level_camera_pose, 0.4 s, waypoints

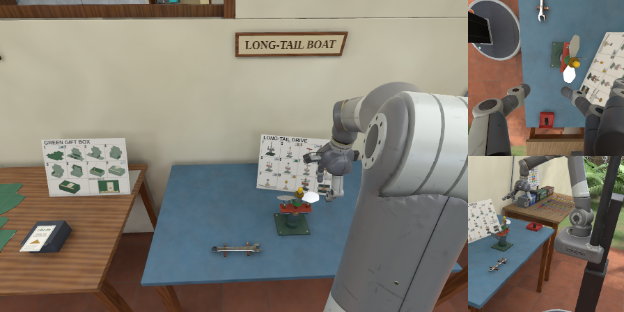R 311 559 529, 1 100 4, -5 -4 100, 59, tips 0 -42 176, 30 123 159, 0 40 178, -30 121 160. Base. Camera 928, 0 63 78, 100 0 0
R578640382501600504495496600059t500500500i500500500m500500500r500500500 B500500500

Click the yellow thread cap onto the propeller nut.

R580641376501600503495497600059i500503498r500505496
